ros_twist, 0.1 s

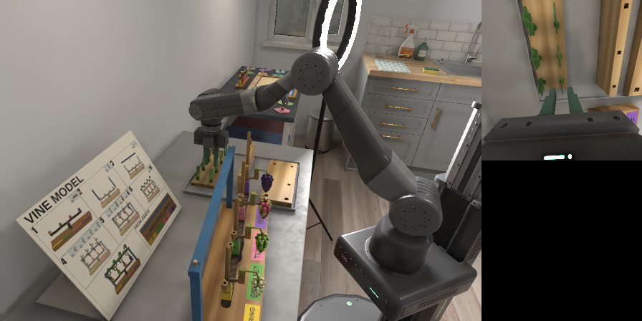R 455 -505 104, 0 0 -100, -83 56 0, 22. Base. Camera 742 434 692, -34 -79 -51, -93 37 4

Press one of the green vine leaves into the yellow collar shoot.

twist: {linear: {x: 0.002, y: 0.003, z: -0.060}, angular: {x: 0.00, y: 0.00, z: 0.00}}
gripper: {position: 0.022}
cmd_vel: {linear: {x: 0.000, y: 0.000}, angular: {z: 0.00}}
